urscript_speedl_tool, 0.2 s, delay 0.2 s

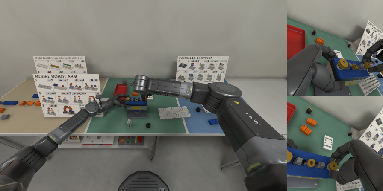R 10 479 452, -1 100 0, 33 0 94, 17, tips 12 29 124, 25 59 126, 6 62 124, -10 40 61, -21 40 55. L -103 517 453, 94 34 -1, -1 0 -100, 53, tips 15 -13 124, 24 -81 125, 6 -81 125, -10 -43 56, -22 -42 51. Base. Head 0 45. Camera 1471, 0 71 71, 100 0 0

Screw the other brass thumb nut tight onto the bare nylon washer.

speedl(in_tool([0.000, 0.000, -0.003, 0.01, 0.03, 0.19]), a=5) # right
rq_move(251) # right
set_thumb([0.000, 0.000, 0.000]) # right
set_index([0.000, 0.000, 0.000]) # right
set_middle([0.000, 0.000, 0.000]) # right
set_ring([0.001, 0.000, -0.007]) # right
set_little([-0.004, 0.000, -0.008]) # right
speedl(in_tool([0.000, 0.000, 0.000, 0.00, 0.00, 0.00]), a=5) # left
rq_move(154) # left
set_thumb([0.000, 0.000, 0.000]) # left
set_index([0.000, 0.000, 0.000]) # left
set_middle([0.000, 0.000, 0.000]) # left
set_ring([0.000, 0.000, 0.000]) # left
set_little([0.000, 0.000, 0.000]) # left
set_base([0.000, 0.000, 0.00])
set_head([0.00, 0.00])
